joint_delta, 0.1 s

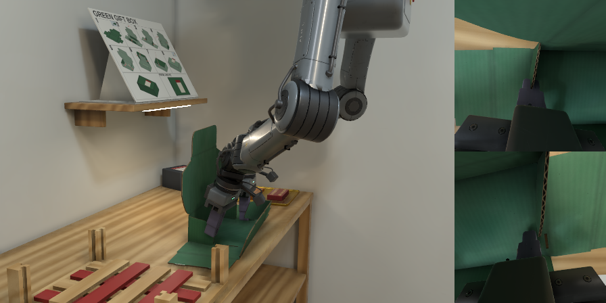R joints 3 12 -34 77 -37 -70 61, 342 -99 822, 0 1 -100, 14 -99 -1, 0. L joints -3 25 -50 93 3 -59 50, 345 125 845, 34 -1 -94, -2 -100 0, 2. Torso joints 655. Base. Camera -161 1187 1241, 40 -90 -16, -92 -40 1

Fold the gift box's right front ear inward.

R483505477523519495509500 L498495506490487507501498 B500500500
